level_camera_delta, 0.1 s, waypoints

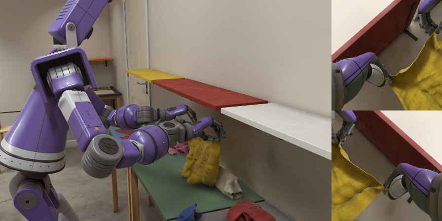R 190 367 1171, 74 63 25, 49 -75 43, 0, tips 15 41 122, 20 55 124, 4 55 124, -13 52 121. L 119 366 1380, 73 64 24, -66 75 3, 0, tips 15 -37 126, 22 -49 125, 4 -47 126, -12 -47 122. Base. Camera 605, 0 22 98, 100 2 0

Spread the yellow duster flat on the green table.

R510500490501501498500t501502499i501497499m500500500r500500500 L510500492500499498501t501486495i499507497m500503498r500500500 B500500500
